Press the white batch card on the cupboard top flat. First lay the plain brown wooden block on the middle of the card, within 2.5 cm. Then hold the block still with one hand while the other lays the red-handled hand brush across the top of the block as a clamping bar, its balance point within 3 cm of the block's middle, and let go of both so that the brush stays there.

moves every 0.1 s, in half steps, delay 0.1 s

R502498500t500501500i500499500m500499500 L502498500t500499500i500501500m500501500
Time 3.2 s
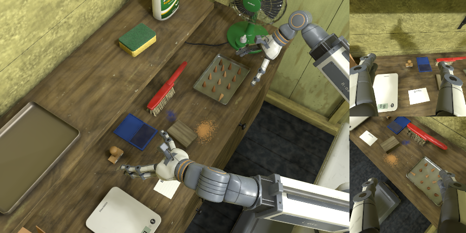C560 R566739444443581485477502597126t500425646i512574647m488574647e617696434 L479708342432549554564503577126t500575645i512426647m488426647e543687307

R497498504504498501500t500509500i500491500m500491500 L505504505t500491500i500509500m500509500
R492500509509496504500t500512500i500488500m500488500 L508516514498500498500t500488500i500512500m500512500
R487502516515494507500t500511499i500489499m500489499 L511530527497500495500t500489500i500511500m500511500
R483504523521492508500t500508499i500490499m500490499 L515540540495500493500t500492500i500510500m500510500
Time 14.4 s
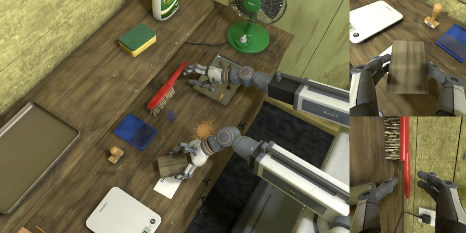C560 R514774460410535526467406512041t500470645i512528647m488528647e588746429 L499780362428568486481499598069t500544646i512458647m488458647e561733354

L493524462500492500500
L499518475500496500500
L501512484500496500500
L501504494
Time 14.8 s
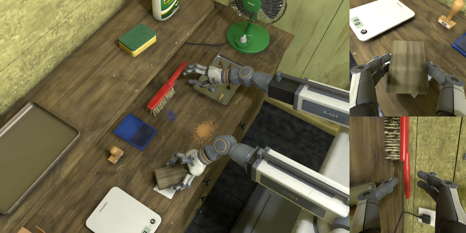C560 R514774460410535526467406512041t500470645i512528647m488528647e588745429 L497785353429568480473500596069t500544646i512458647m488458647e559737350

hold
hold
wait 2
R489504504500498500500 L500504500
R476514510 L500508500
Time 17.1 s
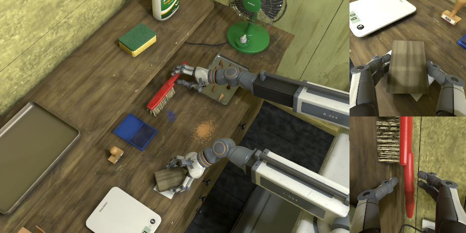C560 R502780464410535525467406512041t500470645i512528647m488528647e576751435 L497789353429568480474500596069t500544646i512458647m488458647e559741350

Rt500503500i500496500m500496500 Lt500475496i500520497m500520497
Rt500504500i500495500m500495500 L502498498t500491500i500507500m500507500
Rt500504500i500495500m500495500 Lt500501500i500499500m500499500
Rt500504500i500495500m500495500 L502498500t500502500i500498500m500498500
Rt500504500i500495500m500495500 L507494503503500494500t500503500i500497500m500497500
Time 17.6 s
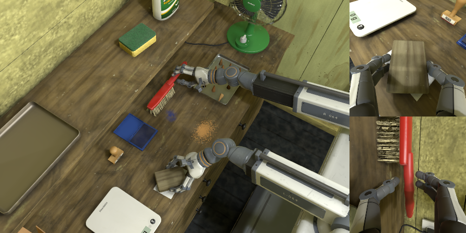C560 R502780464410535525467406512032t500474645i512524647m488524647e576751435 L497789353429568480474500596072t500546646i512457647m488457647e559741350

Rt500504500i500495500m500495500 L513490505504500489500t500503500i500496500m500496500
Rt500504500i500495500m500495500 L517490505505500485500t500506500i500493500m500493500
Rt500504500i500495500m500501500 L519494506505500485500t500504500
Rt500504501i500495500m500501500 L521496506505498487500
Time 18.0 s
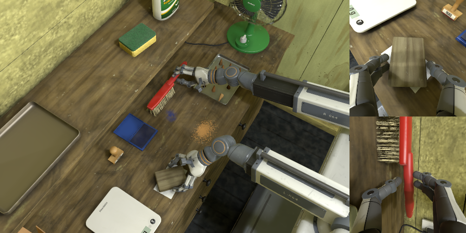C560 R502780464410535525467406512023t500479645i512518647m488520647e576751435 L500788354436575483474500596082t500551646i512451647m488452647e558738350

Rt500504499i500496499m500494499 L522500504504498489500
Rt500515494i500488495m500485495 L520502504504500491500
Rt500525487i500479490m500478491 L516502503502500492500
Rt500526485i500477489m500477490
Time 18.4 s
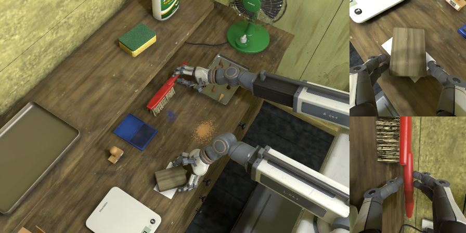C560 R502780464410535525467406512020t500481645i512517647m488519647e576751435 L504789355441580484473499596086t500552646i512449647m488449647e559735349

Rt500526486i500476489m500477490 L502498498500500498500
L502498498
Rt500525488m500477491
hold
hold
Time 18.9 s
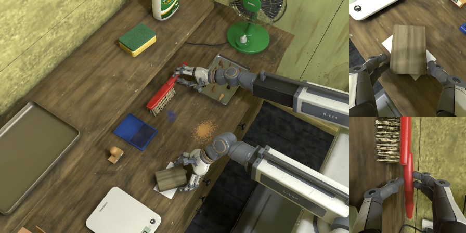C560 R502780464410535525467406512017t500483644i512517646m488518646e576751435 L505789355443581484473500596086t500552646i512449647m488449647e559735350

R503482494499496504500 Lt500490500i500508500m500508500
R502466490500494510500 Lt500486500i500511500m500512500
R500450480501492516500 Li500511500m500512500
R496440467502490519500 Lt500505500m500499500
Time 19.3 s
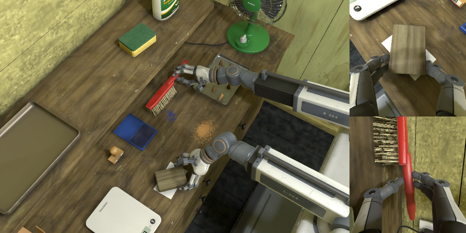C560 R502776463407530523472405511016t500483644i512515646m488518647e577750435 L505789355443581484473500596072t500544646i512456647m488455647e559735350

R495446454501484516500 Lt500494499i500508499m500508499
R493460444499478514500i500479490m500476489 Lt500480497i500516498m500517498
R491476431498474510500 Lt500468493i500521496m500524496
R489486420497470507500 Li500521497m500522497
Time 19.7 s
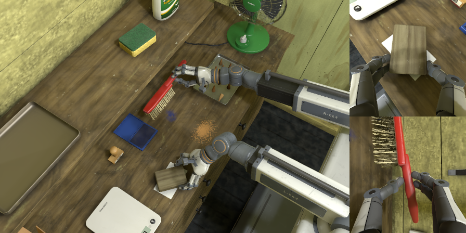C560 R500766452402520510481402507016t500483644i512515646m488518647e579747432 L505789355443581484473500596070t500545646i512458647m488458646e559735350

R488490412497468506500 Lt500466492i500525495m500527495
R487492410497468504500 Lt500467492
R485492409497468504500
R485492409497468506500
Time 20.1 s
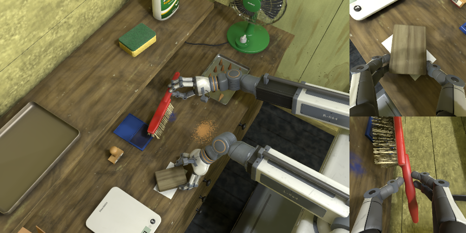C560 R496765432402517487482402504016t500483644i512515646m488518647e577747428 L505789355443581484473500596069t500544645i512458646m488458646e559735350

R487492410499470506500
R487492410499470504500
R485492408497470504500
R485492408497468504500
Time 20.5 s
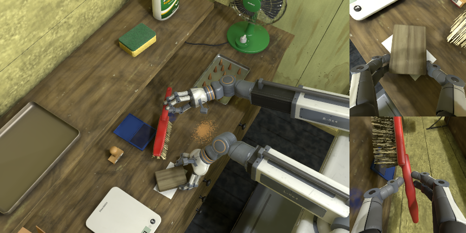C560 R493764415406514468484401501016t500483644i512515646m488518647e572748422 L505789355443581484473500596069t500544645i512458646m488458646e559735350

R486494412497468504500
R486494416497468504500
R487496428497466504500
R491498439497468504500
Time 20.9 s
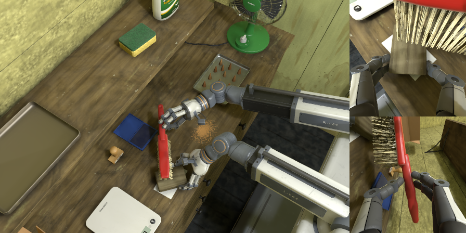C560 R489763392418512444487401499016t500483644i512515646m488518647e563749417 L505789355443581484473500596069t500544645i512458646m488458646e559735350

R495504440497478504500
R498510436498488502500
R502512447498494500500
R503512462498496500500
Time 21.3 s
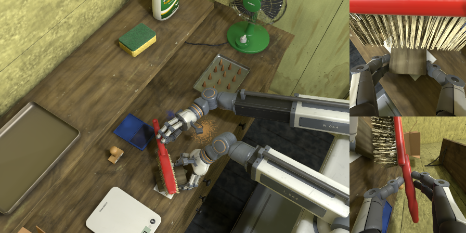C560 R488765381427510433489401498016t500483644i512515646m488518647e555751413 L505789355443581484473500596069t500544645i512458646m488458646e559735350

R505512476498496500500
R505510487
R503504494
hold
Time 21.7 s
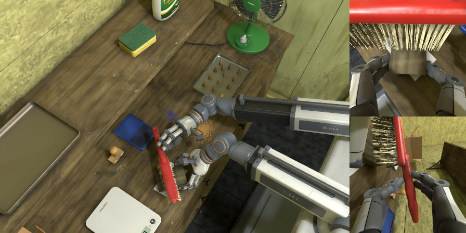C560 R489768374429510431489401498016t500483644i512515646m488518647e555754409 L505789355443581484473500596069t500544645i512458646m488458646e559735350

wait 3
Rt500524488m500475488
L502496500
hold
hold
R506506501491498502500
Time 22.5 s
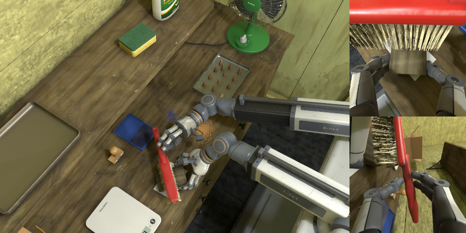C560 R488768374429510431489401498016t500483644i512515646m488518647e555754409 L505789355443581484473500596069t500544645i512458646m488458646e559735350

R509516504485498505500
R507518503487500504500
R506514501
R504508499
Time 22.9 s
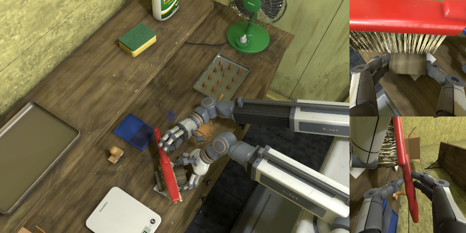C560 R490772375429503430491401505016t500483644i512515646m488518647e555760410 L505789355443581484473500596069t500544645i512458646m488458646e559735350

R502506500
hold
hold
hold
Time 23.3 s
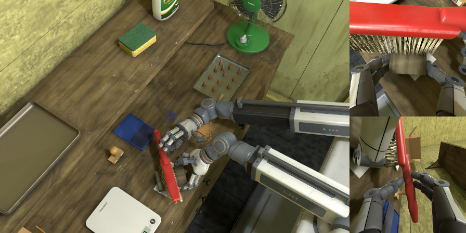C560 R490773375429503430491401505016t500483644i512515646m488518647e555762410 L505789355443581484473500596069t500544645i512458646m488458646e559735350

R502498498500500500500t500512495i500489496m500487495
R502496498t500499500i500499500m500499500
Rt500499500i500501500m500501500
Rt500498500i500503500m500503500
Rt500497500i500504500m500503500
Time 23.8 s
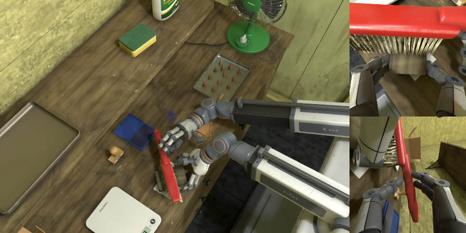C560 R490773375429503430491401505020t500481644i512517647m488520647e555762410 L505789355443581484473500596069t500544645i512458646m488458646e559735350

Rt500491500i500510499m500508499
Rt500490501i500510500m500508499
Rt500494501
Rt500497501m500502500
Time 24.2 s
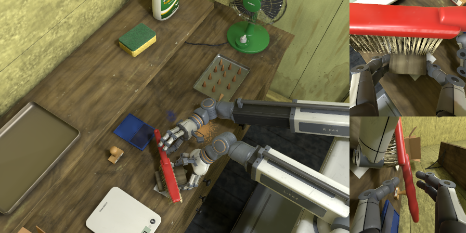C560 R490773375429503430491401505037t500472645i512526646m488527647e555762410 L505789355443581484473500596069t500544645i512458646m488458646e559735350

hold
R504496501i500501500 Lt500475496i500520497m500521497
R512496511 Lt500492500i500507500m500507500
R523496521 Lt500501500i500499500m500499500
R533496531 Lt500502500i500498500m500498500
